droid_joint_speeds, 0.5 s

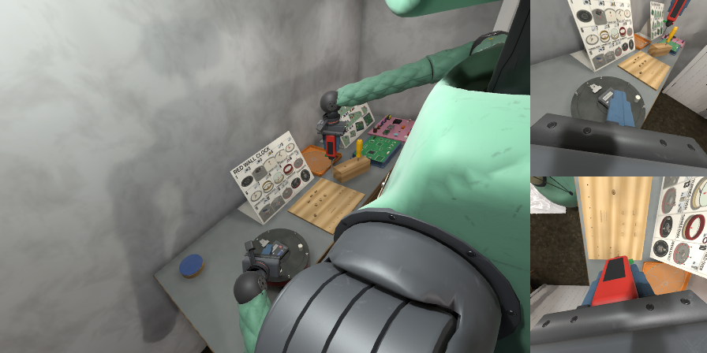R joints 57 85 -74 120 80 -77 -69, 569 -524 279, -1 1 -100, 97 24 -1, 42. L joints -13 22 -25 132 43 -50 149, 494 0 185, 46 -78 -42, -86 -51 0, 0. Torso joints 895. Base. Camera 68 314 888, 61 -52 -60, -72 -67 -16

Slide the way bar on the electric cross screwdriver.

[0.03, -0.30, 0.05, 0.29, -0.13, -0.25, -0.46, 0.71, 0.00, 0.00, 0.00, 0.00, 0.00, 0.00, 0.00, 1.00, 0.000, 0.000, 0.000, 0.000]
